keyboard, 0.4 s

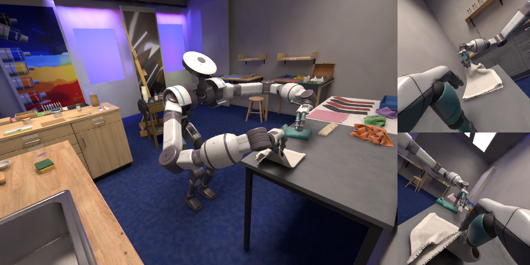R 363 484 812, 38 87 31, 67 -49 56, 0, tips 21 47 154, 30 67 155, 4 64 155. L 594 499 1059, -23 90 -36, 47 43 77, 119, tips 22 12 152, 30 -126 155, 6 -128 154. Base. Camera 1407, -3 41 91, 100 8 0

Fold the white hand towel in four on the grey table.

R> d20 r13 w18 k7 j8
